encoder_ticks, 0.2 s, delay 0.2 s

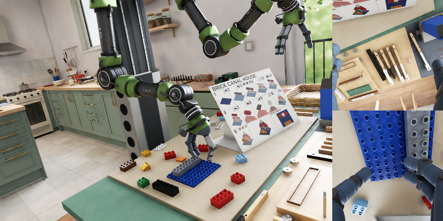R joints -9 -16 98 -13 -45 -159, 407 -184 70, -3 1 -100, -99 10 3, 46, tips 0 -32 145, 12 31 147, -12 31 147. L joints -5 24 102 -38 -105 -130, 600 239 379, 0 0 -100, 47 88 0, 126, tips 0 75 145, 12 -74 147, -12 -74 147. Torso joints 813. Base. Camera 917 -806 467, -70 67 -25, 71 68 -17
1944,1866,3157,1904,1536,238,46,0,-32,145,12,31,147,-12,31,147,1989,2326,3211,1618,857,566,126,0,75,145,12,-74,147,-12,-74,147,813,0,0,2048

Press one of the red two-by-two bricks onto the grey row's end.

1974,2040,3018,1875,1512,274,46,0,-32,145,12,31,147,-12,31,147,1989,2325,3213,1618,856,566,126,0,75,145,12,-74,147,-12,-74,147,813,0,0,2048
